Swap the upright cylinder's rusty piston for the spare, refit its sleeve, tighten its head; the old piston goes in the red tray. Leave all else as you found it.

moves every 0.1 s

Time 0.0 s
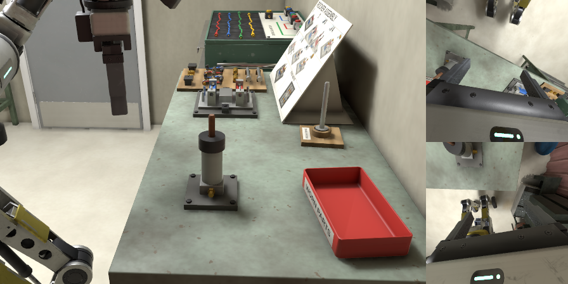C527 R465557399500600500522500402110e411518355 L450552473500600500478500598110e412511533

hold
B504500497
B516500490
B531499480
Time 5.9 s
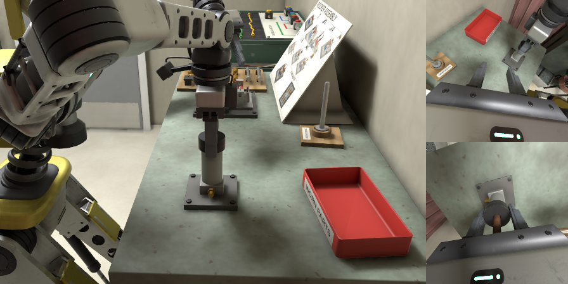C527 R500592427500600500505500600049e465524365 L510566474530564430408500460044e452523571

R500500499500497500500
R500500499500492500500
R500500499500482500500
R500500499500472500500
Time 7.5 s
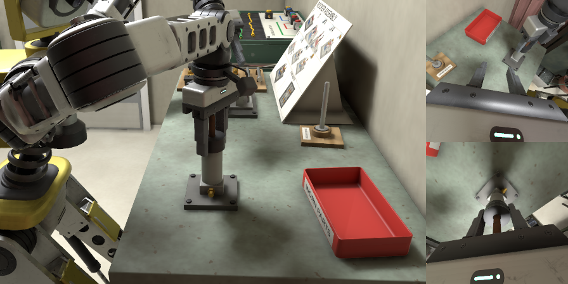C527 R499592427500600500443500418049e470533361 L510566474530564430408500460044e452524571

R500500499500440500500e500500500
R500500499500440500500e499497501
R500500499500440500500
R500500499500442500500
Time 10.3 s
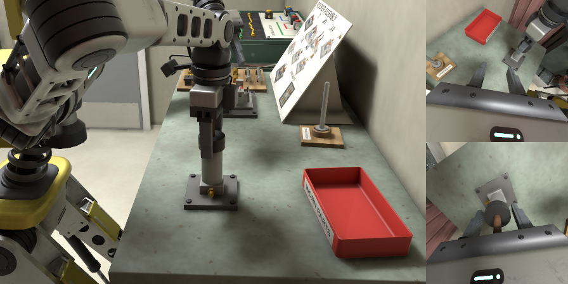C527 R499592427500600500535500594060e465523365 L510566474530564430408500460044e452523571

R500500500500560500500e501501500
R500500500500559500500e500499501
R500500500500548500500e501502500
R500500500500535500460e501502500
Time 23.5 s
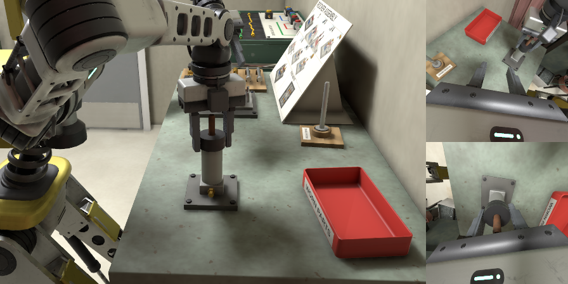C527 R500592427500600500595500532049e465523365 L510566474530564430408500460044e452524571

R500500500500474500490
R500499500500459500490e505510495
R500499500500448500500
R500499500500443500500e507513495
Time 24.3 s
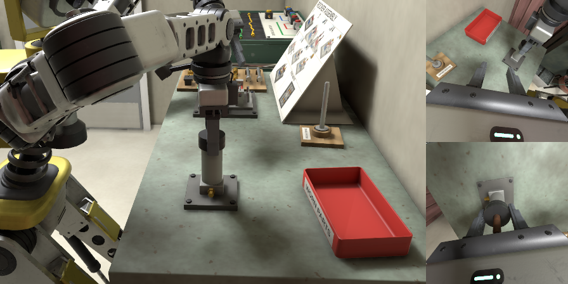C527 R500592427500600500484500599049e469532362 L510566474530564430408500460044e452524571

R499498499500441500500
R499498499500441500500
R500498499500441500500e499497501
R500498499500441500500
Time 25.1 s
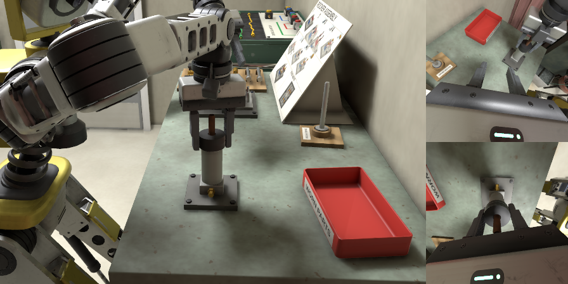C527 R499591427499600500405500469049e470534361 L510566474530564430408500460044e452523571

R500497499500441499500
R500497499500441500500e498497500
R500497499500441500500
R500497499500441500500
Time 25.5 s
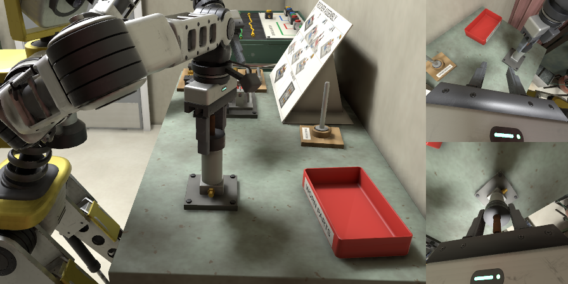C527 R499591427499600500452500412049e470533362 L510566474530564430408500460044e452524571

R500497499500441500500e499499500
R500496499500441500500
R500496499500443500500e498497500
R500496500500453500500e499497500
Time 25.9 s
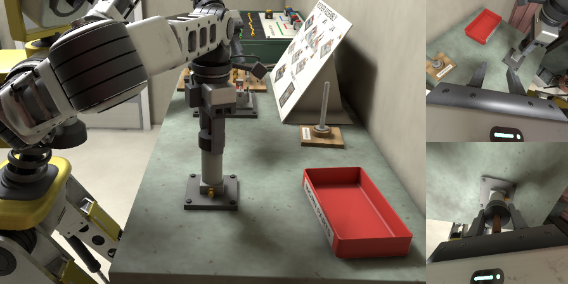C527 R499591427500600500545500411049e470533361 L510566474530564430408500460044e452524571

R500498500500466500500
R501500500500481500500
R500499500
hold
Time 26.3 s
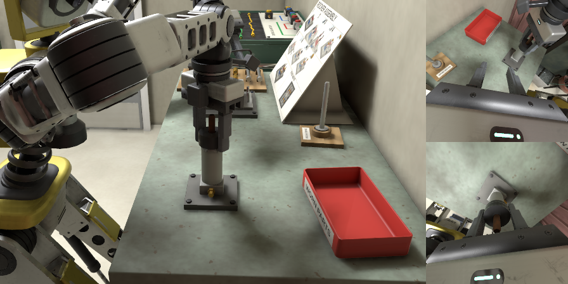C527 R499590427500600500571500430049e470533361 L510566474530564430408500460044e452523571

R500499500
hold
hold
R500490500
R500478500501502500500
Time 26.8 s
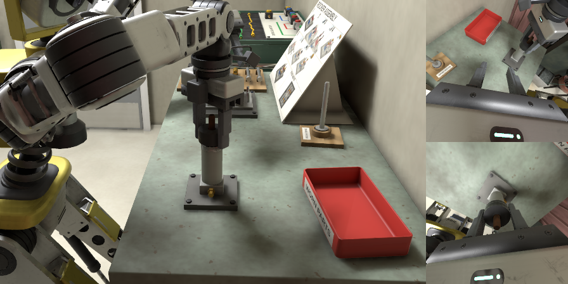C527 R500587427500600500571500429049e469533361 L510566474530564430408500460044e452523571

R500464500501506500500
R500455499500510500500 L499500498
R502453491499513500500e490486502 L496502489
R504459481500515500500 L493504477
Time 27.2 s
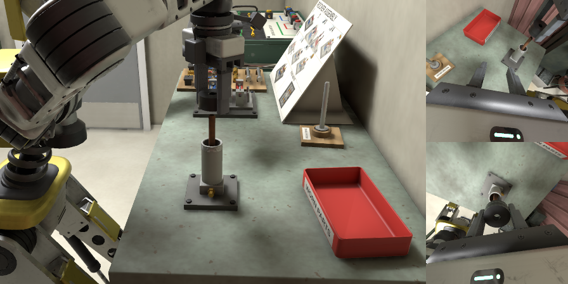C527 R500569425500600500559500419049e466526363 L509567471530564429408500460044e452522570

R507475465500517501500 L489506464
R510491453500518500500 L486508455
R511499447500518500500 L484509451
R510500449500518500500 L483509451
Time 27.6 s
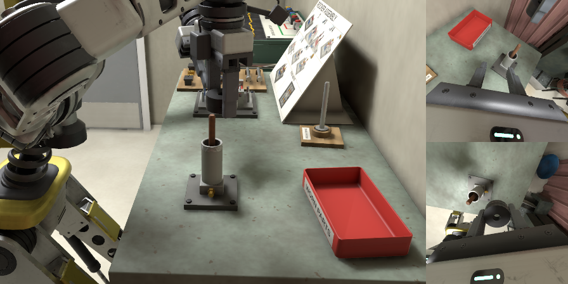C527 R504565405500600501536501407049e458529355 L503570452530565430408500460044e456511554

R508500461499514500500e489513485 L484508453500499499500
R505500474499509500500 L486507457
R503500487499504500500 L489505468500500500500
L493503480
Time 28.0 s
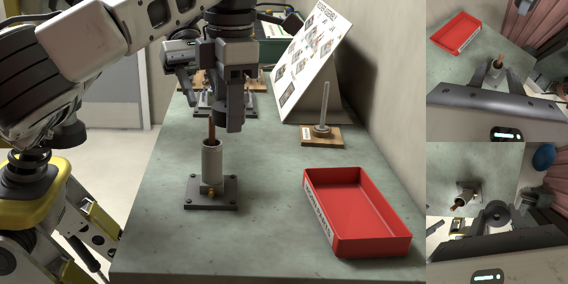C527 R506565395500600500524500403049e454533350 L497573436531565430409500460044e454501532

L497501490
R500500501 L498501494
hold
R500500500
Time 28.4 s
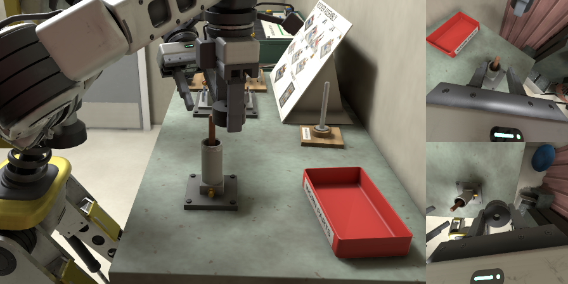C527 R506565395500600500525500403049e454533350 L497573434531564430408500460044e453501528

hold
hold
hold
L503509494500500500490
L506518488
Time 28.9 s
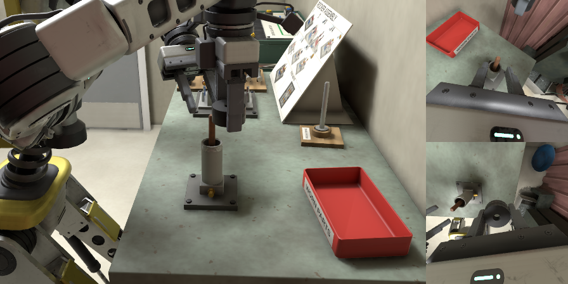C527 R506565395500600500525500403049e454533350 L497576432531565430408500460034e454501527

L508522484
L508520484499501500500
L506515487
L504510490500500500500
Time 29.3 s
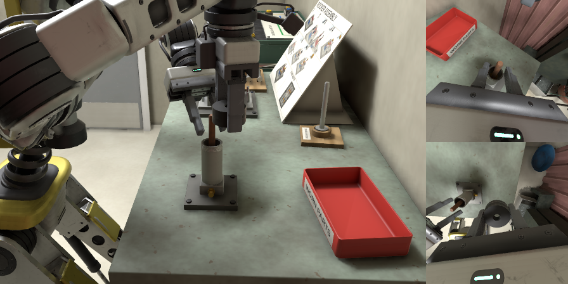C527 R506565395500600500525500403049e454533350 L500583426530564429408500461034e459503516

L502505495
hold
L500500500
L500500500500500500466
hold
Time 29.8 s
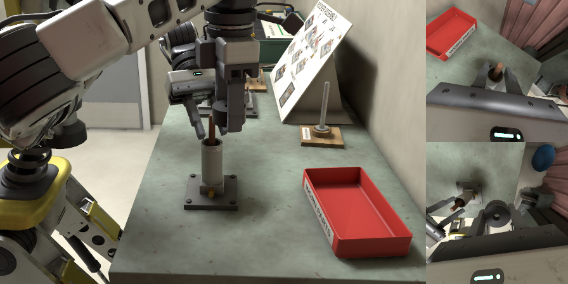C527 R506565395500600500525500403049e454533350 L501584425530564430408500460034e459503514

hold
hold
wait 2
L500493500
L500485500
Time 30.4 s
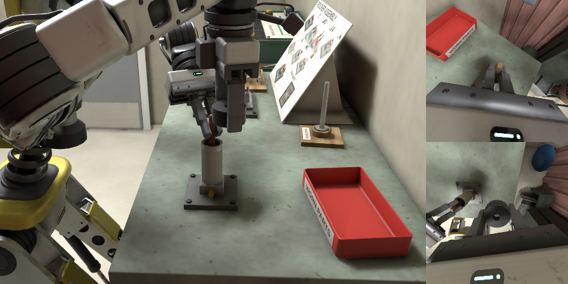C527 R506565395500600500525500403049e454533350 L501584425530565430408500460011e459503514

L500473500
L500465501
L500460501
L500459501
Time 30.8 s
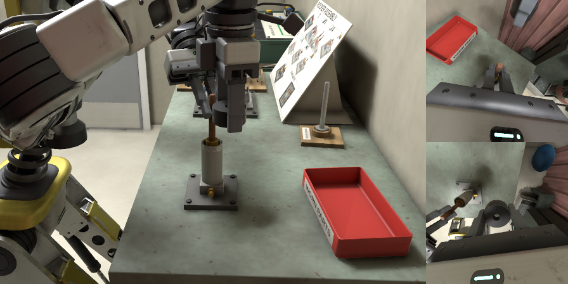C527 R506565395500600500525500403049e454533350 L501573425530565430408500460011e459503522

L500458501
L502459501
L516466500500498499500
L532482497500497500500
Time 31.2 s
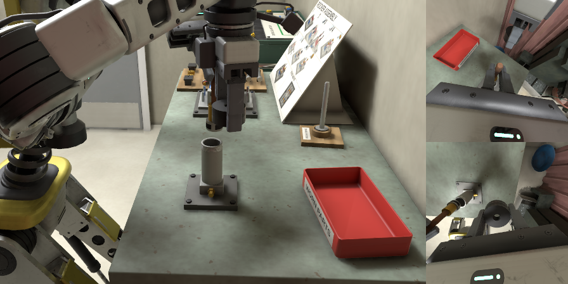C527 R506565395500600500525500403049e454533350 L503556425531564430409500459011e459503528

L545498494500496500500
L550509494500496500500
L552513495500495500500
L552514495500495500500
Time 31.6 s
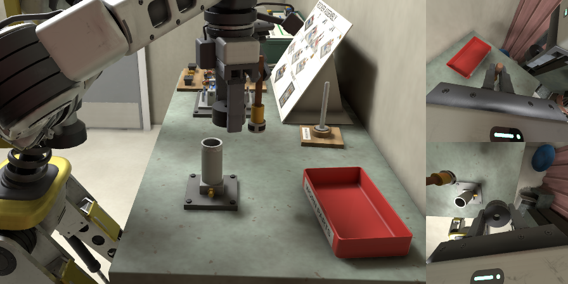C527 R506565395500600500525500403049e454533350 L521557423534565432411500455011e470511522

L552514495500495500500
L552514495500495500500
L552514495500495499500
L551516494500495499500
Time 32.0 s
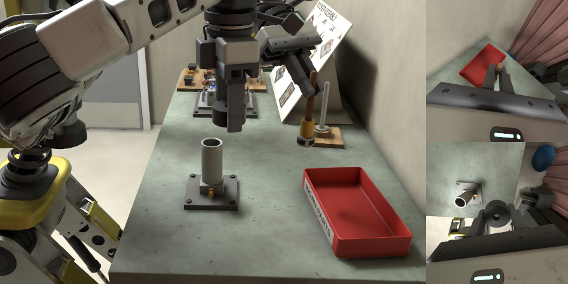C527 R506565395500600500525500403049e454533350 L546563420540565435415500448011e481523513

L546522495499495499500
L538527496499496499500
L523525497
L509518498500499500500
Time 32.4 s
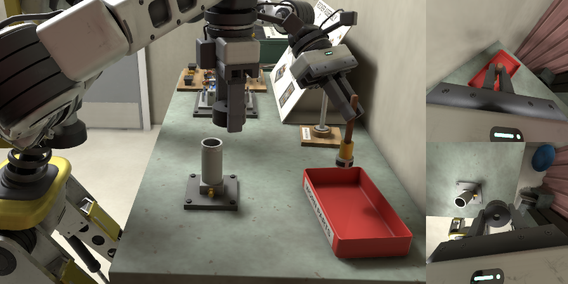C527 R506565395500600500525500403049e454533350 L562574418543564437418500443011e487537505

L501510499
L500506500
hold
hold
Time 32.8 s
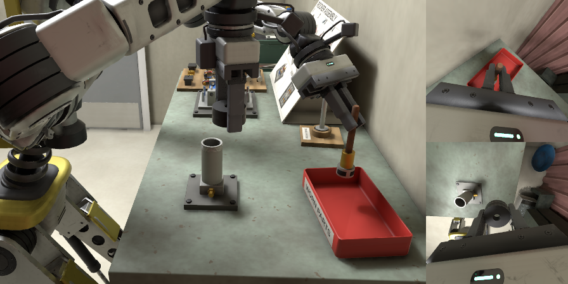C527 R506565395500600500525500403049e454533350 L562577418543564437418500443011e488539504

hold
L500509500
L500519501
L500527501
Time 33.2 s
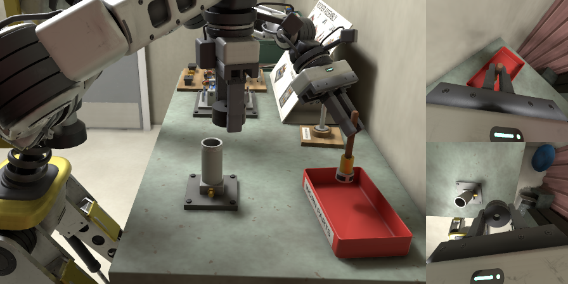C527 R506565395500600500525500403049e454533350 L563581418544564437418500443011e489540505

L500527502
L499522501
L499514501
L500508501
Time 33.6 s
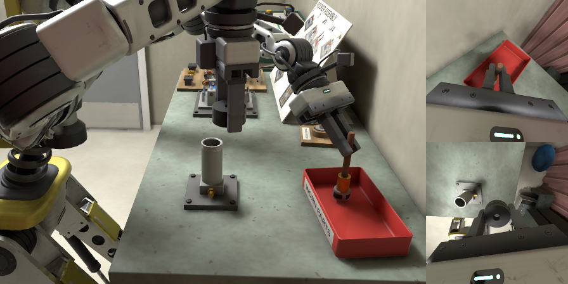C527 R506565395500600500525500403049e454533350 L562590419544564437418500443011e490543506

L500506500
L500504500
hold
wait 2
L500498501500500500500
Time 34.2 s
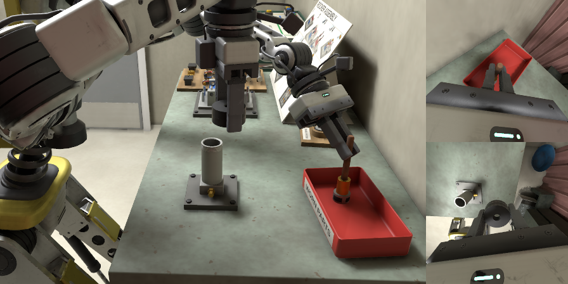C527 R506565395500600500525500403049e454533350 L563592419544564437418500443011e490544506

hold
hold
hold
hold
hold
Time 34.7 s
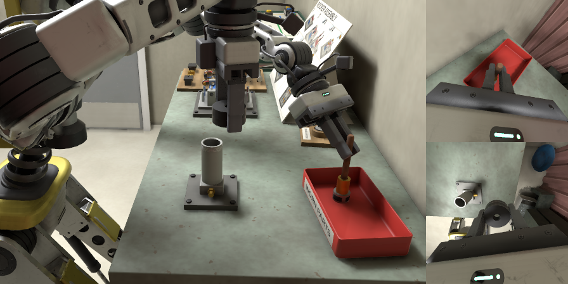C527 R506565395500600500525500403049e454533350 L563591419544564437418500443011e490544506

L499497501
hold
hold
hold
L501502499500500500533
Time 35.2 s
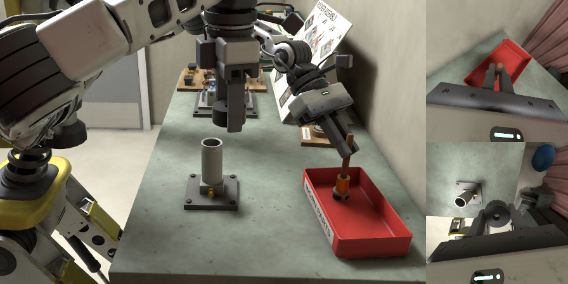C527 R506565395500600500525500403049e454533350 L562591419544564437418500443011e490543506

hold
hold
hold
hold
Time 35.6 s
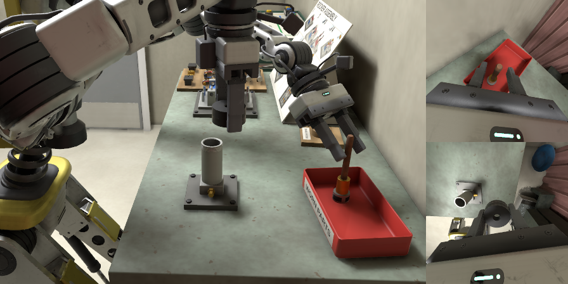C527 R506565395500600500525500403049e454533350 L563591419544564437418500443044e490544506

L496496505
L492489510
L489479521501499500500
L487473532501497500500
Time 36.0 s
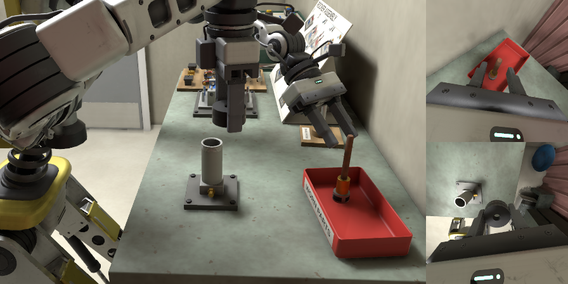C527 R506565395500600500525500403049e454533350 L559585425545564438419500442044e489538511

L491475543501494501500
L497484550501492501500
L502491553501490501500
L503492554501489501500
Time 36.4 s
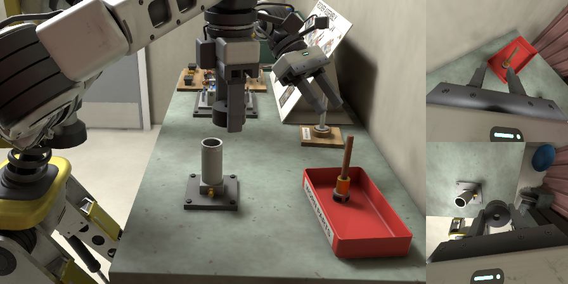C527 R506565395500600500525500403049e454533350 L558579447552565445427500432044e482525525

L502492554501489501500
L502492554501489501500
L503493554500489500500
L503494554500489500500e483492528
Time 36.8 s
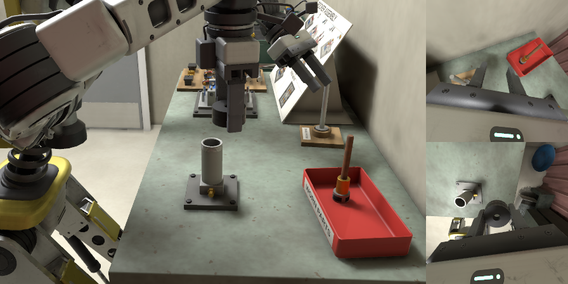C527 R506565395500600500525500403049e454533350 L559575470560566454439500421044e474518537

L502497554500489500500e485499532
L502499552500490499500e487504534
L502502541500492499500e490506528
L501502527500494500500e494507520
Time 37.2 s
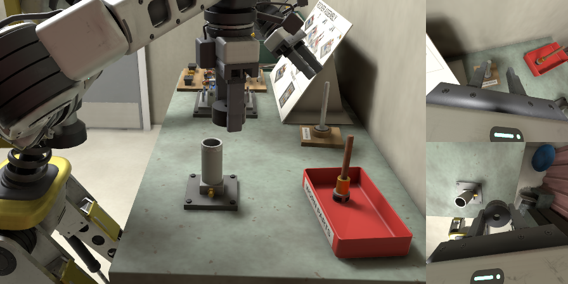C527 R506565395500600500525500403049e454533350 L560575489566565462450500414044e468519550

L501501515500497500500e497506512
L501500508e499504508
L500501504500499500500e500502504
hold
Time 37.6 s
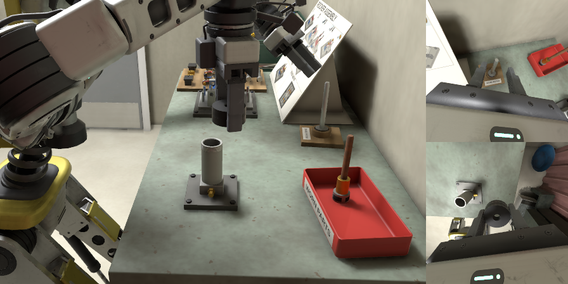C527 R506565395500600500525500403049e454533350 L560575492567565463452500412044e468521554

hold
hold
hold
L506511497500500500490e508509500
L512523495e517519500
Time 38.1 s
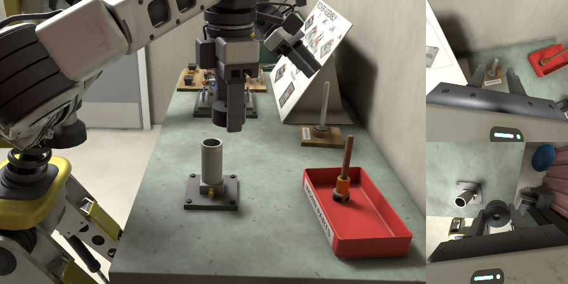C527 R506565395500600500525500403049e454533350 L561577492567565463452500412039e469522554

L516530493e521525499
L517527492499500499500e520526498
L514521492e517524498
L511513494e512519499
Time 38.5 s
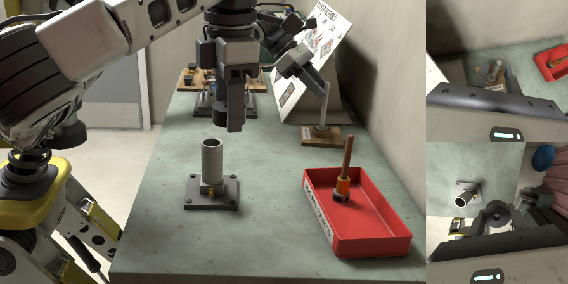C527 R506565395500600500525500403049e454533350 L568588489567564463452500412034e477533553

L506506497
hold
hold
L500500500500500500466
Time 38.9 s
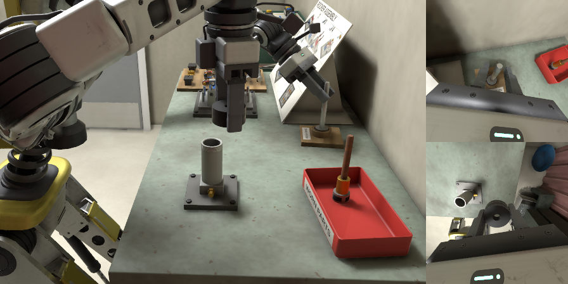C527 R506565395500600500525500403049e454533350 L569590488567564463452500412034e479535553

hold
hold
hold
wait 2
L500490500
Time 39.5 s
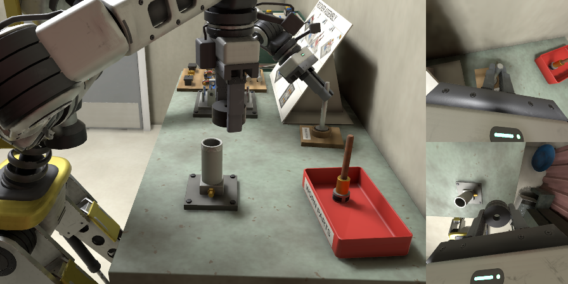C527 R506565395500600500525500403049e454533350 L569590488567564463452500412011e479535553

L500479500
L499466499500501500500
L495460496
L483462484501505500500
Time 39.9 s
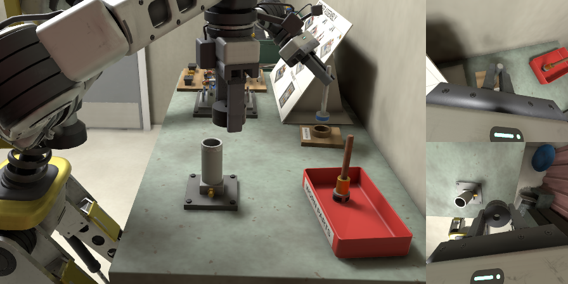C527 R506565395500600500525500403049e454533350 L569578487566565462451500413011e477532554

L470471472501508501500
L462480464501510502500
L459486461501511502500
L458489461501512501500e494487494
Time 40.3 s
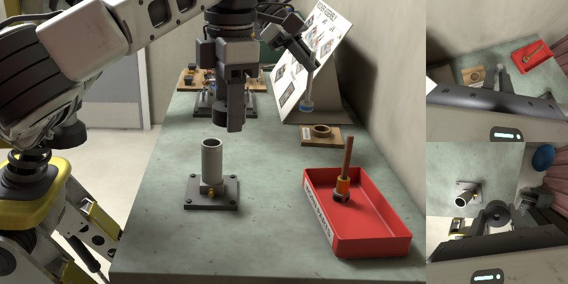C527 R506565395500600500525500403049e454533350 L554568474560567455440500420011e474527553

L458490461501512501500e495487493
L458489461500512501500e496489492
L458489461500512501500e497490490
L458489460500512500500
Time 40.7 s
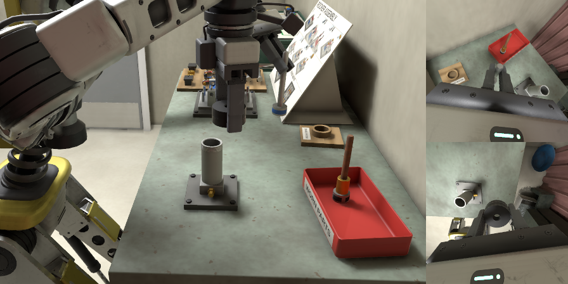C527 R506565395500600500525500403049e455533350 L538564459551568447428500430011e472522549

L458488461499512500500
L458488461499512500500
L459488461498512499500
L458489461498512499500
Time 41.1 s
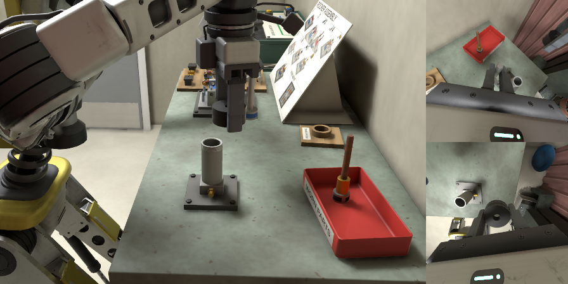C527 R506565395500600500525500403049e455533350 L518559440540567437416500446011e471518543

L459489462498512499500
L464495468498510499500
L472502475498507499500e498492484
L484508485499505499500e498494489
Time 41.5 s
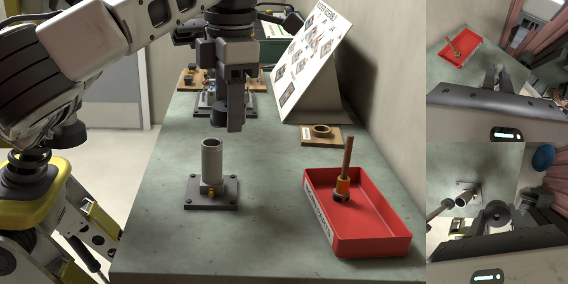C527 R506565395500600500525500403049e454533350 L502557427532564430409500458011e471515536

L493512494e500498494
L498510499
L500506500
hold
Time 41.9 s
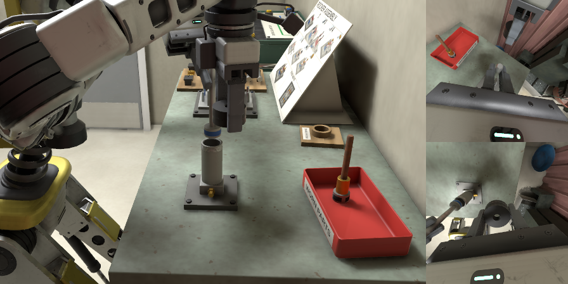C527 R506565395500600500525500403049e454533350 L501561425531564430408500460011e471514534

hold
hold
L500504500
L500508499
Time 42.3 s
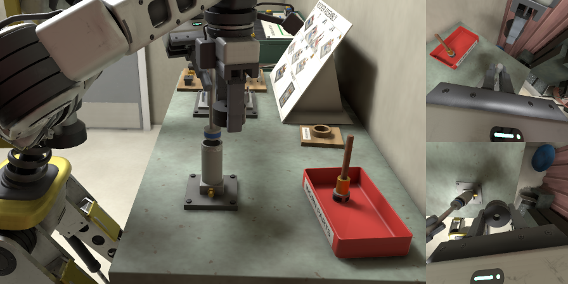C527 R506565395500600500525500403049e454533350 L501562425531564430408500460011e471514534

L500510499
L500510500
L500511501
L500516501
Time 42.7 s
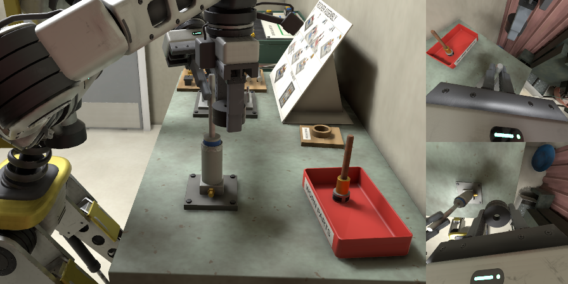C527 R506565395500600500525500403049e454533350 L500566425531564429408500460011e471514533

L501523500
L501530500
L501534500e496494484
L501534500
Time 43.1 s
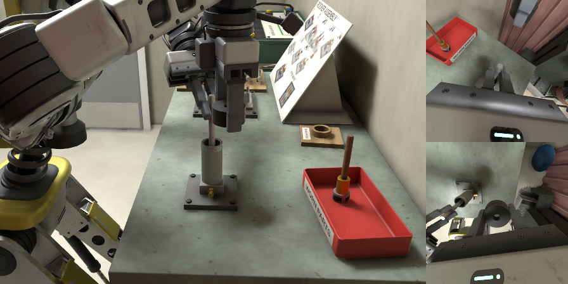C527 R506565395500600500525500403049e454533350 L501577425531563429408500460011e471513529

L500529500
L501524500
L501519500
L501516500
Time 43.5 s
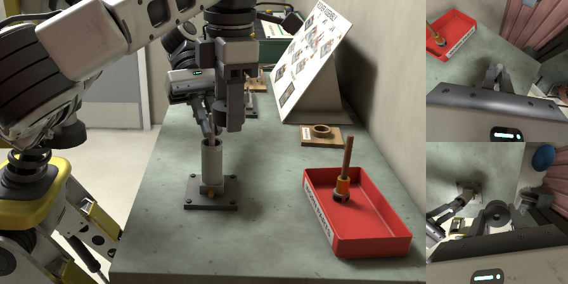C527 R506565395500600500525500403049e454533350 L501584425531564429408500460011e472514526

hold
L500508501
hold
hold
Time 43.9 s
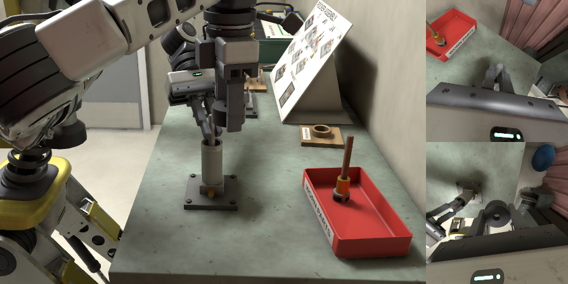C527 R506565395500600500525500403049e454533350 L501584425531563429408500460011e474515526

L501505500e499498496
L501502500501500501533e496495495
Le497496496
L500501500
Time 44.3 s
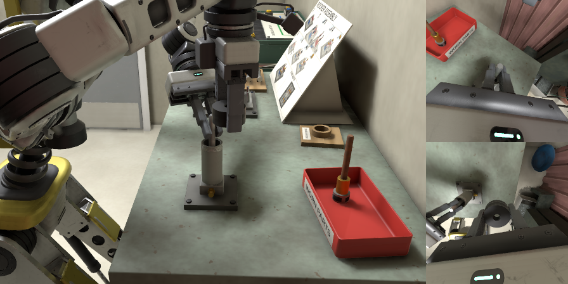C527 R506565395500600500525500403049e454533350 L501584425530564429408500460011e472514526

hold
hold
hold
hold
hold
